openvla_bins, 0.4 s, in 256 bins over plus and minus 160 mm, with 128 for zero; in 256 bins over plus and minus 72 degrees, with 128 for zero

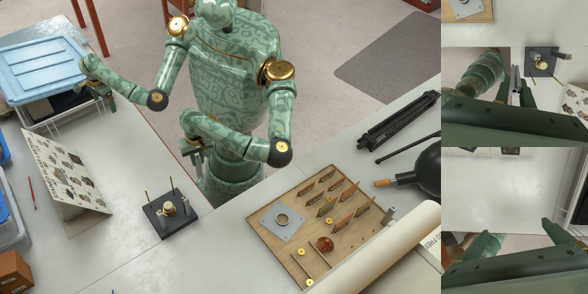R -503 -188 1599, 2 64 77, -77 -48 42, 110. L -82 50 1331, 4 64 77, -93 30 -20, 20. Base. Camera 2142, -2 -64 -77

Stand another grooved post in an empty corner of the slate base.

128 128 128 128 128 128 255 51 111 133 127 116 113 0 128 128 128
